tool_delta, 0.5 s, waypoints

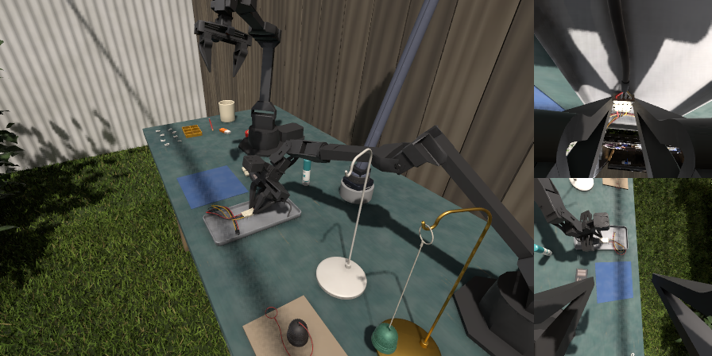R -122 153 787, -10 91 -41, -85 -29 -44, 66. L -45 502 638, -55 79 -26, 47 4 -88, 23. Camera 526, -1 53 85, 100 1 0

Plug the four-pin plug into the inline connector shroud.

R500500500500500500499 L501499502500499500495
